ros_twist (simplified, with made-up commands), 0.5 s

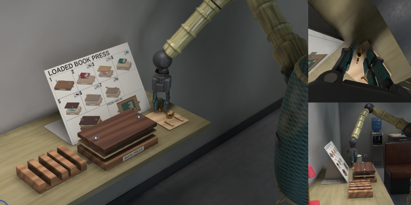R 579 -591 38, 0 0 -100, -98 19 0, 34. Camera 629 1368 1139, -1 -87 -49, -100 -1 3

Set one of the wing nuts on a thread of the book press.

twist: {linear: {x: 0.000, y: 0.001, z: -0.011}, angular: {x: 0.00, y: 0.00, z: 0.00}}
gripper: {position: 0.000}
